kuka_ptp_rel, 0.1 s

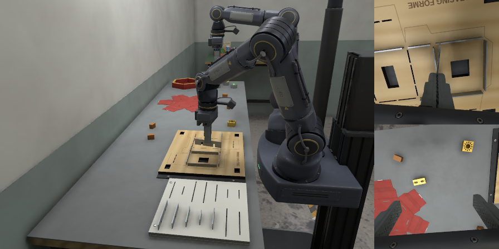R joints -14 1 -19 79 -20 97 -8, 373 -362 276, 0 0 -100, 0 100 0, 110. L joints -4 23 26 112 -32 61 36, 377 100 63, 0 1 -100, 21 98 1, 1. Torso joints 457. Base. Camera 282 1065 512, 16 -91 -37, -99 -17 -3

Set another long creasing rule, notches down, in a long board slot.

L: PTP_REL {A1 -2.16, A2 2.47, A3 -0.99, A4 -1.32, A5 -0.25, A6 -0.91, A7 5.26}
L: GRIP(0.3)
